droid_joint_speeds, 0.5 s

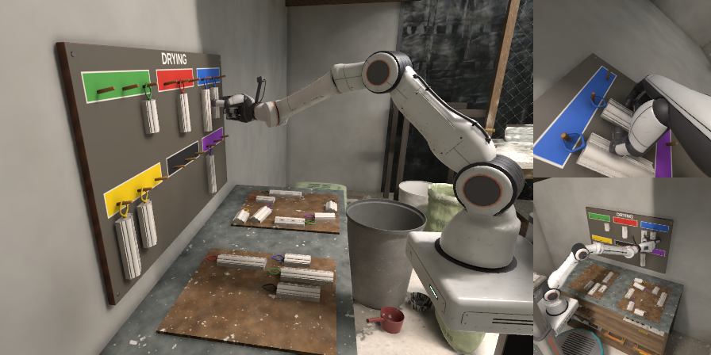R joints 39 42 73 6 -31 102, 825 -545 1254, 100 -1 5, -1 -100 -1, 32, tips 23 30 157, 23 102 158, 9 63 89, -15 61 79, -31 59 72. Torso joints 537. Base. Camera 490 741 1382, 9 -94 -32, -100 -9 -1

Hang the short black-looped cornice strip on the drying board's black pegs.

[0.00, -0.01, 0.01, 0.00, -0.01, 0.01, 0.78, 0.001, 0.003, -0.001, 0.000, 0.000, 0.000, 0.000, -0.004, 0.029, 0.002, -0.006, 0.017, 0.000, -0.006, 0.021, 0.000, 0.000, 0.000, 0.000]
